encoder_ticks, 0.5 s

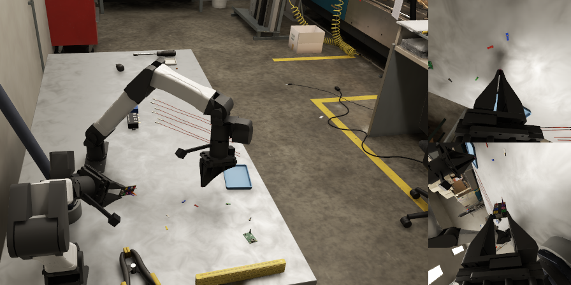R joints 95 -34 158 1 126 -58, 168 -40 107, 53 71 -47, -41 -27 -87, 29. L joints 26 40 68 70 79 43, 410 60 52, -5 -19 -98, -29 94 -17, 4. Camera 275 -1005 865, 13 84 -53, 99 -12 5
3127,1658,3849,2062,3479,1388,29,2343,2506,2819,2840,2943,2533,4

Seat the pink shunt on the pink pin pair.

3127,1658,3849,2062,3479,1388,19,2502,2431,2961,2765,2750,2164,1
